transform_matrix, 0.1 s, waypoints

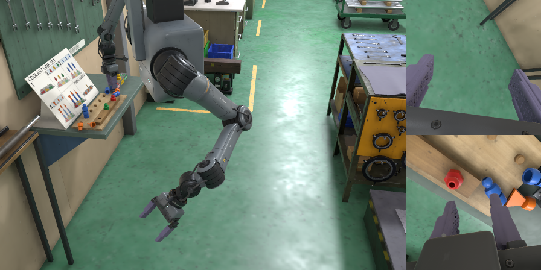R 143 -631 908, 1 0 -100, 29 -96 0, 41. L 196 379 818, 66 -7 -74, 26 -91 31, 94. Base. Camera 367 1333 1791, -30 -79 -53, -93 36 -1
right matrix: 0.957 0.290 0.006 0.143 0.290 -0.957 -0.003 -0.631 0.004 0.005 -1.000 0.908; gripper: 0.041
left matrix: 0.700 0.262 0.665 0.196 0.405 -0.912 -0.066 0.379 0.589 0.315 -0.744 0.818; gripper: 0.094
base: 0.000 0.000 0.000

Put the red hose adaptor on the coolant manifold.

right matrix: 0.882 0.471 -0.002 0.152 0.471 -0.882 0.001 -0.601 -0.001 -0.002 -1.000 0.896
